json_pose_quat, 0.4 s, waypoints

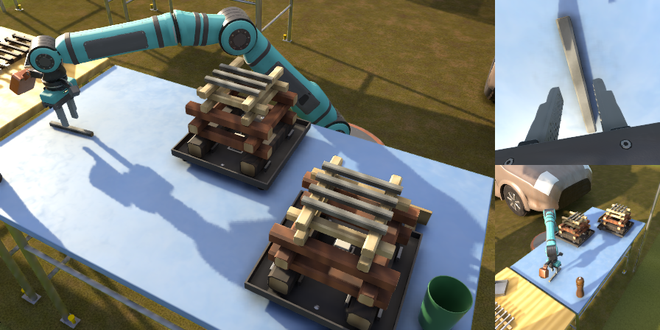R 666 -702 49, -1 1 -100, 100 4 -1, 35. Base. Camera 1428 260 849, -67 -30 -68, -41 91 -1
{"arm": {"position": [0.666, -0.702, 0.049], "rotation": [0.005, -0.692, -0.722, 0.000], "gripper": 0.035}, "base": [0.000, 0.000, 0.000]}

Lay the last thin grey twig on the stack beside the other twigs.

{"arm": {"position": [0.667, -0.709, 0.015], "rotation": [0.000, -0.689, -0.725, 0.002]}}
